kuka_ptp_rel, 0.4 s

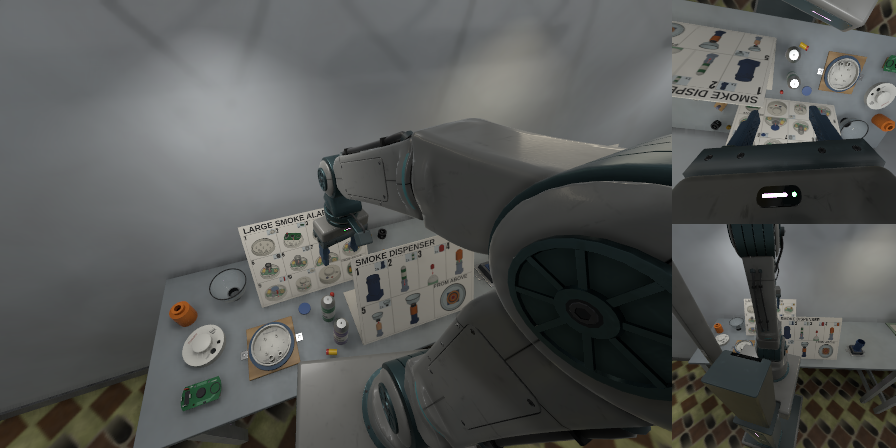R joints -10 -7 9 129 2 58 -8, 351 103 348, 1 1 -100, -44 90 0, 71. Torso joints 592. Base. Camera 4 143 805, 70 -6 -72, -9 -100 0

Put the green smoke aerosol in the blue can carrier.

PTP_REL {A1 -1.63, A2 2.48, A3 1.61, A4 1.79, A5 -0.60, A6 -3.15, A7 -1.39}
SET_base({forward -0.1, left 0.0, turn_left 0.04})
